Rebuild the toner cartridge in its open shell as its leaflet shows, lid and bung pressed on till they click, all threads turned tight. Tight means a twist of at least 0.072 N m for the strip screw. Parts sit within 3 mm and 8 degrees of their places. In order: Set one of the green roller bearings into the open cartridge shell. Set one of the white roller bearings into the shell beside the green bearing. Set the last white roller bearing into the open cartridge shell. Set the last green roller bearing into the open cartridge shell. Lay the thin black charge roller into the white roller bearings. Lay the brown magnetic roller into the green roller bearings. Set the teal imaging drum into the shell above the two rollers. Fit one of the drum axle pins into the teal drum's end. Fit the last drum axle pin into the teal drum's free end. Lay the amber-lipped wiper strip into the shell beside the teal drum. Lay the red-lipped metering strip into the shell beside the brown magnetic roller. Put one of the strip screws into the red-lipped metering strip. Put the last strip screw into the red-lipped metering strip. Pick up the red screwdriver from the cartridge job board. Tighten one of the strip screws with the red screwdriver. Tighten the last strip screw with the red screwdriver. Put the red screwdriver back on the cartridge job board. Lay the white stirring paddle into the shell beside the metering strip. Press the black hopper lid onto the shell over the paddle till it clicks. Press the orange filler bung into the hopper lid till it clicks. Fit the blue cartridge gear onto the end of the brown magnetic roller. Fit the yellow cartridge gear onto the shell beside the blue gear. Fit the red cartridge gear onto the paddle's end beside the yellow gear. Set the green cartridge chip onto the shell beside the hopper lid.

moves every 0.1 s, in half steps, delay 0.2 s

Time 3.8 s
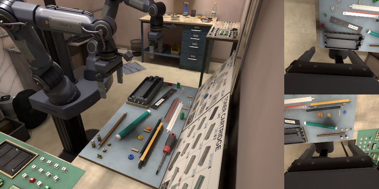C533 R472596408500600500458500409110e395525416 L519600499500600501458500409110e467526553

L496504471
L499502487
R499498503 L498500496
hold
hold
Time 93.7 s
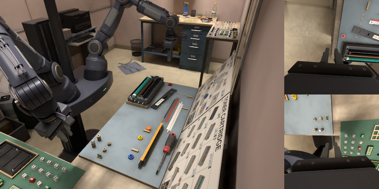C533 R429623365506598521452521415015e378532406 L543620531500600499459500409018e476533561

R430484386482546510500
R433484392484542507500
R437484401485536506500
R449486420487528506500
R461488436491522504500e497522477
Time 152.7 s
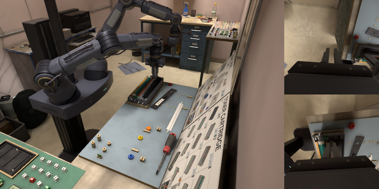C533 R519639511500600499591500459008e464566458 L552619549500600500459500409014e479536565

R496502502
R496502500
R495502498
hold
R497502497
R498502496
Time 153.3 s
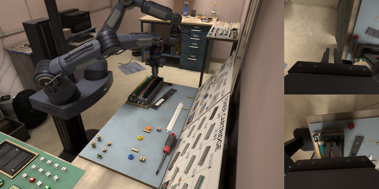C533 R519639511501600499591499459008e464566457 L552619549500600500459500409014e479536565

hold
R499502498
R500502500
R498502501
R496502502
R494502501
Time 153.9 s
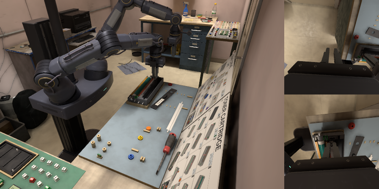C533 R519639511500600499591500459008e464566458 L552619549500600500459500409014e479536565

hold
hold
R497502499
R497506499
R497510499
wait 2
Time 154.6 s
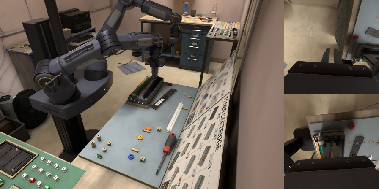C533 R519639511500600499591499459008e464566458 L552619549500600500459500409014e479536565

R499506498
R501502497
R500502500
hold
R495502502
hold
R491502500e503506492
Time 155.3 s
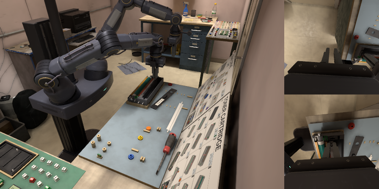C533 R520639511500600499591499458008e464566458 L552619549500600500459500409014e479536565

R492502497
R496500495
R497500493
R499500494500500500500
R502498495
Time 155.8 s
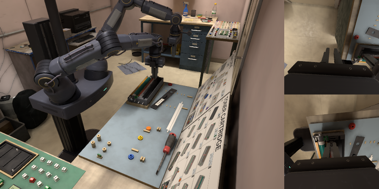C533 R519639511501600500591499459008e464566456 L552619550500600500459500409014e478536565

R502498499
hold
R499498503
R497498503
R495498502
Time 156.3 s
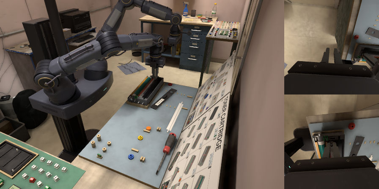C533 R519639511500600500591500459008e464567457 L552619549500600500459500409014e479536565

R491500500
R495500498
R498498496
R500502496
R499506498
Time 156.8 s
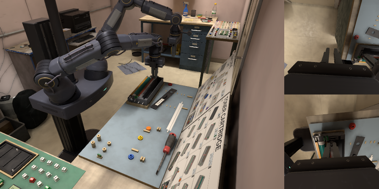C533 R519639511501600500591499459008e464566457 L552619549500600500459500409014e479536565

hold
hold
hold
hold
hold
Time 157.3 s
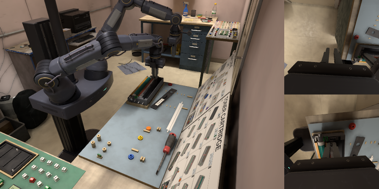C533 R519640511501600500591499459007e464567457 L552619549500600500459500409014e478536565

R497500497
hold
hold
R497498497500500500510
R497498497500500500506
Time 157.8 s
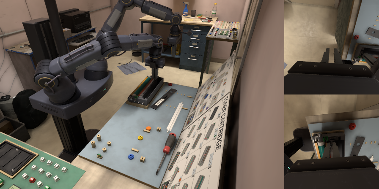C533 R519640511501600500591499459007e464567457 L552619549500600500459500409014e478536565

hold
hold
hold
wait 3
R497494499
R497486499500500500533
